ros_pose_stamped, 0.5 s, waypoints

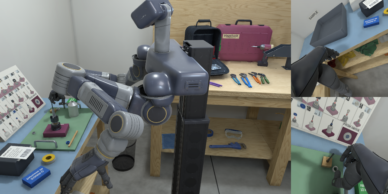R 603 -408 46, 7 16 -99, 91 -42 0, 16, tips 17 24 106, 17 67 108, 6 44 74, -10 40 66, -21 39 59. L 296 406 183, 0 0 -100, -100 0 0, 96, tips 15 12 123, 21 -106 124, 4 -106 125, -13 -107 122, -28 -104 102. Base. Camera 180 924 699, -8 -90 -42, -100 9 1
right_pose: {position: {x: 0.6031, y: -0.4076, z: 0.0464}, orientation: {x: -0.841, y: -0.535, z: -0.072, w: 0.047}}
right_gripper: {position: 0.0163}
right_thumb: {thumb_x: 0.0173, thumb_y: 0.0243, thumb_z: 0.1063}
right_index: {index_x: 0.0172, index_y: 0.0674, index_z: 0.1078}
right_middle: {middle_x: 0.0065, middle_y: 0.0437, middle_z: 0.0742}
right_ring: {ring_x: -0.0095, ring_y: 0.0399, ring_z: 0.0659}
right_little: {little_x: -0.0215, little_y: 0.0392, little_z: 0.0594}
left_pose: {position: {x: 0.2958, y: 0.4062, z: 0.1829}, orientation: {x: -0.707, y: 0.707, z: 0.001, w: 0.000}}
left_gripper: {position: 0.0960}
left_thumb: {thumb_x: 0.0151, thumb_y: 0.0120, thumb_z: 0.1231}
left_index: {index_x: 0.0211, index_y: -0.1057, index_z: 0.1242}
left_middle: {middle_x: 0.0040, middle_y: -0.1062, middle_z: 0.1253}
left_ring: {ring_x: -0.0125, ring_y: -0.1069, ring_z: 0.1215}
left_little: {little_x: -0.0281, little_y: -0.1044, little_z: 0.1022}
base: {forward: 0.0000, left: 0.0000, turn_left: 0.000}

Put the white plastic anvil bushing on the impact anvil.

right_pose: {position: {x: 0.6032, y: -0.4079, z: 0.0410}, orientation: {x: -0.840, y: -0.535, z: -0.073, w: 0.051}}
right_gripper: {position: 0.0139}
right_thumb: {thumb_x: 0.0171, thumb_y: 0.0274, thumb_z: 0.1062}
right_index: {index_x: 0.0167, index_y: 0.0680, index_z: 0.1077}
right_middle: {middle_x: 0.0064, middle_y: 0.0431, middle_z: 0.0739}
right_ring: {ring_x: -0.0096, ring_y: 0.0399, ring_z: 0.0660}
right_little: {little_x: -0.0213, little_y: 0.0392, little_z: 0.0595}
left_pose: {position: {x: 0.2957, y: 0.4065, z: 0.1828}, orientation: {x: -0.707, y: 0.707, z: 0.001, w: 0.000}}
